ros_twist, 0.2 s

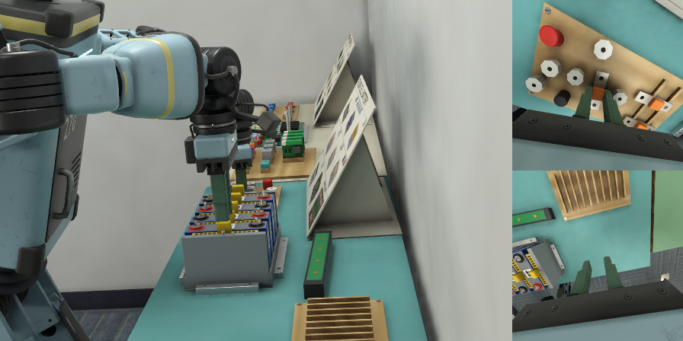R 376 -330 207, 0 -2 -100, -10 -99 2, 24. L 387 349 30, 0 0 -100, 12 -99 0, 20. Base. Camera 440 -1474 572, -1 97 -26, 100 -1 -9

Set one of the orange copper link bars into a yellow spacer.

right_twist: {linear: {x: 0.000, y: 0.000, z: 0.000}, angular: {x: 0.00, y: 0.00, z: 0.00}}
right_gripper: {position: 0.024}
left_twist: {linear: {x: 0.012, y: -0.084, z: 0.148}, angular: {x: 0.00, y: 0.00, z: 0.33}}
left_gripper: {position: 0.016}
cmd_vel: {linear: {x: 0.000, y: 0.000}, angular: {z: 0.00}}
